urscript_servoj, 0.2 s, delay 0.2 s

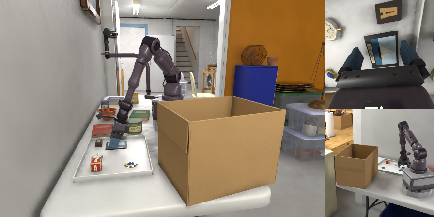R joints -11 53 -18 113 -30 0 -104, 404 -71 34, 26 -24 -94, -68 -73 0, 94. Camera 1015 652 424, -79 -56 -24, -58 81 0
servoj([-0.1979, 0.9197, -0.3143, 1.9780, -0.5322, 0.0085, -1.8195])
rq_move(0)

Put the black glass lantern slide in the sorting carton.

servoj([-0.2024, 0.9577, -0.3312, 1.9753, -0.5291, -0.0294, -1.8130])
